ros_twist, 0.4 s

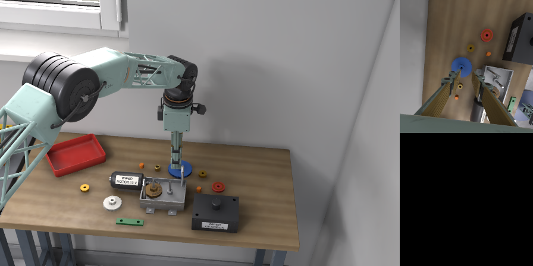R 923 -508 78, 0 0 -100, -100 -4 0, 38. Camera -290 -601 1237, 76 1 -65, 6 -100 5

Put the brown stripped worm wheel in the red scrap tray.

twist: {linear: {x: -0.170, y: 0.095, z: 0.081}, angular: {x: -0.01, y: -0.01, z: 0.29}}
gripper: {position: 0.038}
